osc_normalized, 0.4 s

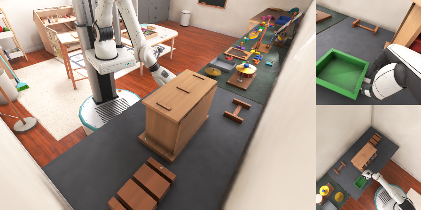R 631 167 34, -10 33 -94, 96 28 -1, 7, tips 21 46 177, 22 87 179, 9 62 106, -14 57 94, -31 56 85. Base. Camera 1220 -412 632, -58 48 -66, 59 81 6

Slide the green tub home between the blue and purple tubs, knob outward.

[-0.003, 0.004, -0.017, 0.000, 0.000, 0.000, 1.00, 0.004, 0.051, -0.018, 0.010, -0.069, -0.021, 0.001, 0.000, -0.017, 0.003, 0.000, -0.016, 0.001, 0.001, -0.016, 0.000, 0.000, 0.000]
